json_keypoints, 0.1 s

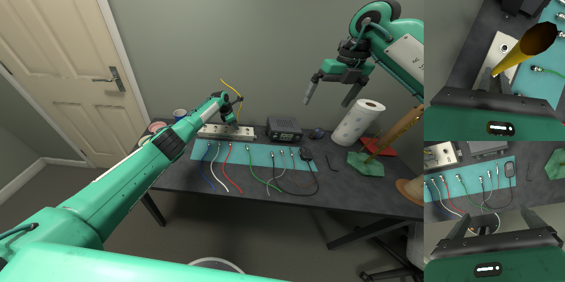R 621 -308 349, 0 0 -100, 0 -100 0, 110. L 822 -48 60, 12 -49 -86, -97 -24 0, 17. Camera 138 9 597, 71 9 -70, 12 -99 0
{"right": {"points": [621.4, -307.6, 469.4, 621.2, -242.5, 349.5, 621.2, -372.5, 349.4]}, "left": {"points": [807.5, 10.9, 163.9, 804.1, -52.2, 60.2, 840.0, -43.2, 60.2]}}

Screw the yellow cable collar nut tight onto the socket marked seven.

{"right": {"points": [621.4, -308.1, 469.3, 621.3, -243.1, 349.3, 621.2, -373.1, 349.3]}, "left": {"points": [803.2, 7.9, 163.5, 800.2, -56.5, 59.6, 844.9, -42.0, 59.9]}}
